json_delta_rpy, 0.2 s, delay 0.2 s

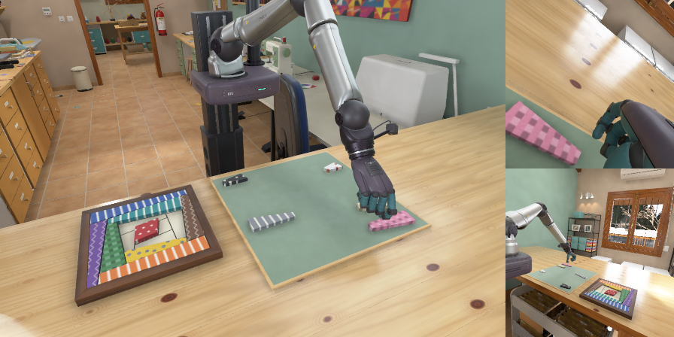R 713 127 57, 0 1 -100, 100 -9 0, 25, tips 16 19 107, 16 74 108, 6 44 74, -10 41 66, -21 39 59. Base. Camera 1135 -361 536, -79 33 -51, 40 92 -3

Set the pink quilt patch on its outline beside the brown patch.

{"arm": {"position": {"x": 2.6, "y": 7.2, "z": -3.9}}}
